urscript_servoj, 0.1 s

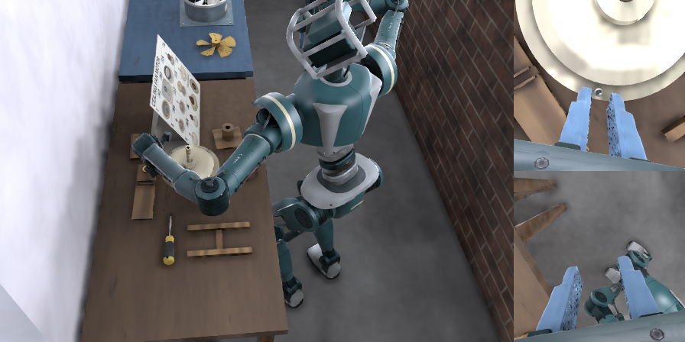R joints 113 60 -105 109 -77 91 -91, 427 -277 230, 1 1 -100, -66 -75 -1, 36. L joints 91 115 -98 111 -75 82 -83, 248 499 127, 6 -29 -95, -98 -22 0, 17. Torso joints 348. Base. Camera -716 919 1371, 49 -41 -76, -62 -79 3
servoj([1.9754, 1.0485, -1.8279, 1.9056, -1.3491, 1.5852, -1.5896]) # right
rq_move(171) # right
servoj([1.5851, 1.9997, -1.7022, 1.9298, -1.3161, 1.4236, -1.4572]) # left
rq_move(216) # left
set_torso([0.348])
set_base([0.000, 0.000, 0.0000])

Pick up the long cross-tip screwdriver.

servoj([1.6065, 2.0075, -1.5942, 1.9415, -1.2859, 1.5422, -1.4195]) # left
set_base([0.000, 0.000, -0.0006])
